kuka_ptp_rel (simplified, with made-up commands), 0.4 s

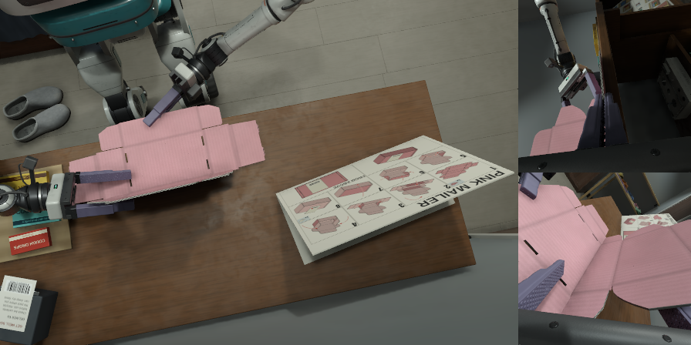R joints 49 48 -65 88 -42 45 -133, 512 -59 69, 15 94 -30, 67 12 73, 127. L joints 44 54 -113 115 -105 -43 -126, 341 22 2, 53 -85 0, 0 0 -100, 3. Torso joints 288. Camera 705 211 997, -15 5 -99, 29 96 0

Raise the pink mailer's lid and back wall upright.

R: PTP_REL {A1 0.57, A2 5.50, A3 -1.04, A4 11.20, A5 -5.26, A6 -1.56, A7 0.03}
R: GRIP(128.0)
L: PTP_REL {A1 -0.06, A2 0.03, A3 0.01, A4 0.07, A5 -0.02, A6 -0.02, A7 -0.11}
L: GRIP(0.4)
